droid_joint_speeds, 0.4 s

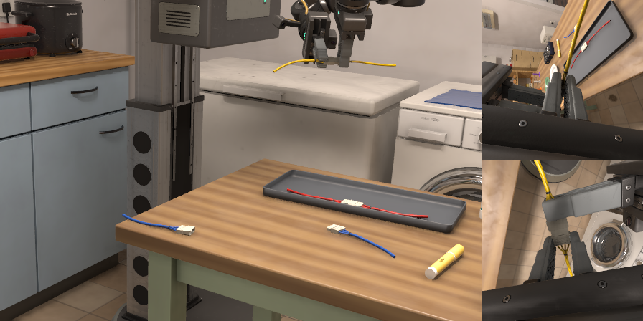R joints 116 32 -110 113 -56 31 -36, 450 -133 239, -20 32 -93, -52 77 37, 21. L joints 87 4 -100 129 -31 -66 32, 410 -153 233, 53 -76 -38, -22 31 -93, 6. Torso joints 777. Camera 1032 -1566 442, -48 83 -28, 86 51 4

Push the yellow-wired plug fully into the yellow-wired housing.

[0.01, 0.02, -0.01, 0.04, -0.03, 0.03, 0.00, 1.00, 0.03, 0.01, -0.01, -0.01, -0.08, -0.02, 0.10, 1.00, 0.000]
